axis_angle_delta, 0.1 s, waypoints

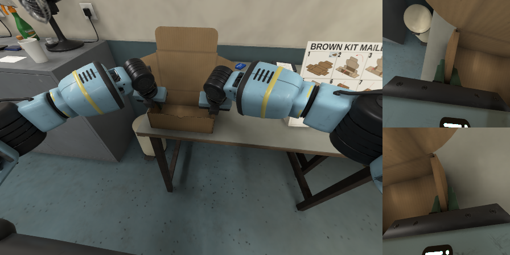R 685 -18 825, 46 0 -89, -1 -100 -1, 10. L 684 216 832, 45 1 -89, 0 -100 -1, 9. Base. Head 8 47. Camera 219 10 1215, 68 9 -73, 13 -99 0

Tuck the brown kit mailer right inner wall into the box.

right position: 0.2 0.3 -2.0; rotation: 0.95 -0.08 0.30 0.7; gripper: 2.4
left position: 0.0 -0.5 -0.6; rotation: -0.29 0.62 -0.73 1.0; gripper: 0.0
base: 0.0 0.0 0.0
head: 0.5 0.3
